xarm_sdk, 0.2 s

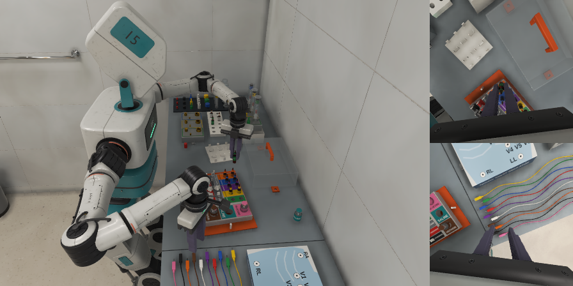R 341 -379 168, 0 0 -100, -43 -90 0, 39. L 474 125 126, -1 1 -100, 95 -31 -1, 15. Base. Camera 398 -1009 994, -1 82 -58, 100 3 2
right.set_servo_cartesian([340.5, -379.1, 167.6, 179.9, 0.1, -25.3])
right.set_gripper_position(257)
left.set_servo_cartesian([473.7, 124.8, 126.4, -179.5, -0.3, 71.7])
left.set_gripper_position(100)
base.move(0.0, 0.0, 0.0)

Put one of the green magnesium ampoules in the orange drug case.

right.set_servo_cartesian([340.6, -379.1, 168.0, 179.9, 0.1, -25.3])
left.set_servo_cartesian([482.2, 75.4, 127.4, -180.1, -0.3, 72.0])
left.set_gripper_position(78)
base.move(-0.1, 0.0, 0.0)
